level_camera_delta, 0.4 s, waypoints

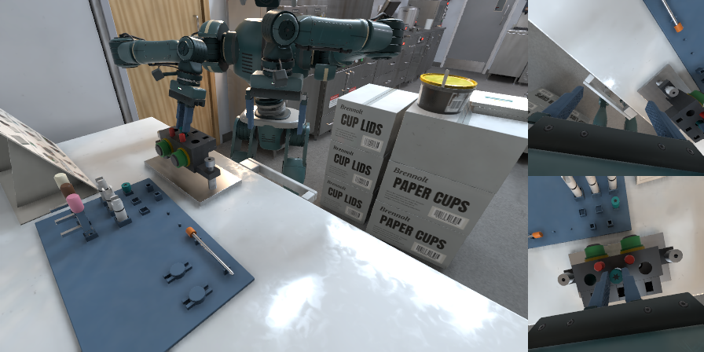R -232 328 735, -21 96 -21, -73 -2 68, 22. L 32 264 605, 0 100 0, -98 0 21, 110. Base. Camera 498, 1 56 83, 100 -2 0

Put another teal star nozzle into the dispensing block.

R500513501500500500478 L500500500 B500500500
